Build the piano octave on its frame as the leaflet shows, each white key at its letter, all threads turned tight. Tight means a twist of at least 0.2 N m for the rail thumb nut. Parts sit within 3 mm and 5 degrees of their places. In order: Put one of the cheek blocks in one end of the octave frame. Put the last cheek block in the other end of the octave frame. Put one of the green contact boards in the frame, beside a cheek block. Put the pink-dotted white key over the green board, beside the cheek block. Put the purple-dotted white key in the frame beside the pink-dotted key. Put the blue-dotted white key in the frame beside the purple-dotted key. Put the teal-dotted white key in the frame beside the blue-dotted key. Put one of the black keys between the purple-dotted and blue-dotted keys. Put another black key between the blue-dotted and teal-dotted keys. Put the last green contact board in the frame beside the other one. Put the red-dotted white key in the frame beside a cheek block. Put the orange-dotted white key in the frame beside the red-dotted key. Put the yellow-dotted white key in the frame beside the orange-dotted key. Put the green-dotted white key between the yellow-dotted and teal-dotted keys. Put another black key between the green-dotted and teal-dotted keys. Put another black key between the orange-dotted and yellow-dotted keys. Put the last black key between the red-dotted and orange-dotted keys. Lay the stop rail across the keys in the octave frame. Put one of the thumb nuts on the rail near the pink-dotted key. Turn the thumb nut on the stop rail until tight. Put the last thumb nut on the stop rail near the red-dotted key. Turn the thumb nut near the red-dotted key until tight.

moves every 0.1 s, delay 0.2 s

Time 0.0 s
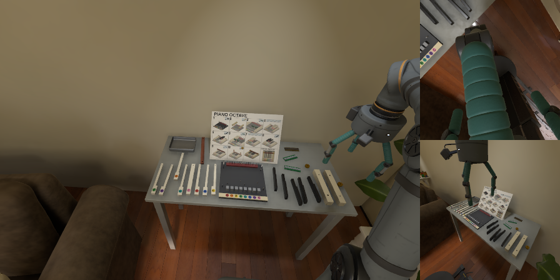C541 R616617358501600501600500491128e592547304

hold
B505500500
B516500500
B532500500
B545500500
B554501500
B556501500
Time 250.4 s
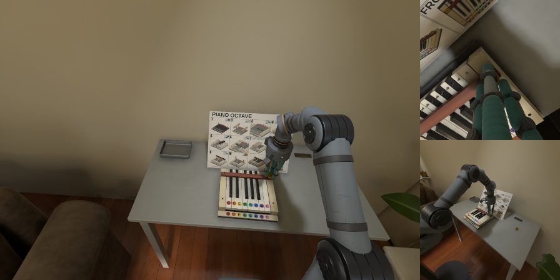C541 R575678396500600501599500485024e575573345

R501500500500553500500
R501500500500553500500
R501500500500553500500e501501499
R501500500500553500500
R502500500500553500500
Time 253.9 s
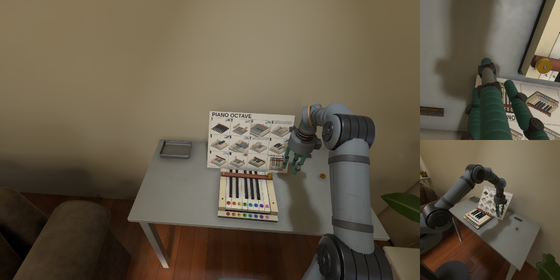C541 R601670400503600505434506425043e586573344

R550500509503500498500
R550500510503500497500
R549499510503500497500
R548501509503500497500
R546505509
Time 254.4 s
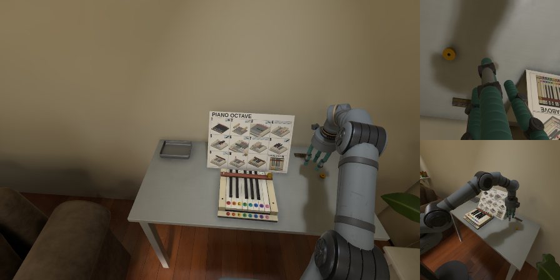C541 R629670405507599509434512426043e599581345

R539512508502500498500
R526522507
R515525504501500498500
R507522503
R503514502
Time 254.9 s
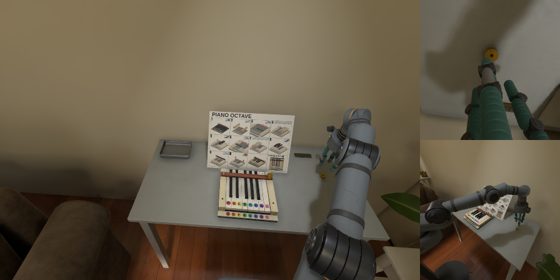C541 R649676408510599512434515426043e609599349

hold
R500501501
hold
hold
R500501500
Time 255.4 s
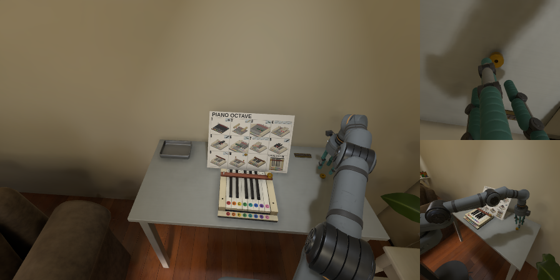C541 R650682408511599512434516426043e610604350

R501503499501501500500
R501505499501502500500
R500505499
R500506499500501500500
R500506499500501500500
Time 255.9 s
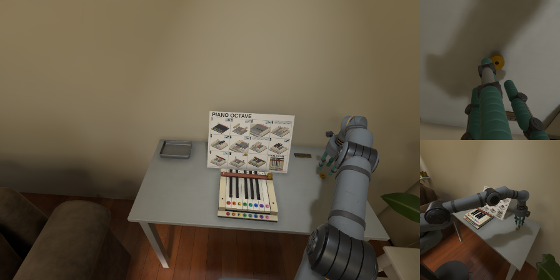C541 R650683408511599513433517428043e610602350

R500506498500502500500
R500505499
R500505499500501500500e502504498
R501506499500501500500
R502506499
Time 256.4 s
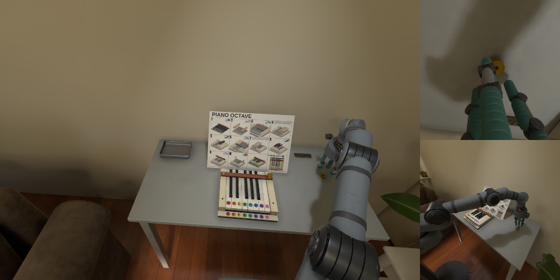C541 R650686407511599513431517429043e610603349

R500505500
R499505500
R500505501
R501506500
R500506500
